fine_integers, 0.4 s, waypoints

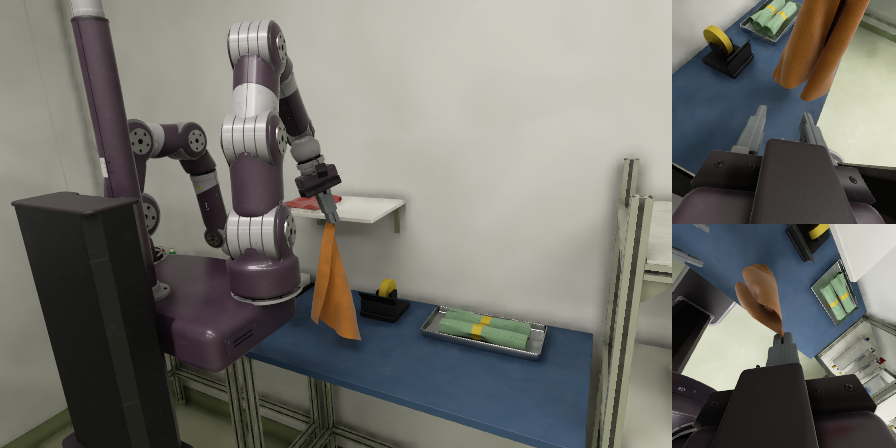R 386 -132 1202, 17 -23 -96, 83 -50 27, 2. L 384 33 1007, 27 -75 -61, -94 -33 0, 49. Base. Camera -502 -695 1480, 82 51 -27, 51 -86 -6
38639,-13191,120155,24907,13858,551,169,38400,3337,100701,19884,-14054,9830,4907,0,0,0

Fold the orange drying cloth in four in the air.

38634,-13117,120176,27020,10858,1376,0,38541,2666,100536,20131,-13791,9911,4907,-1,-5,-1
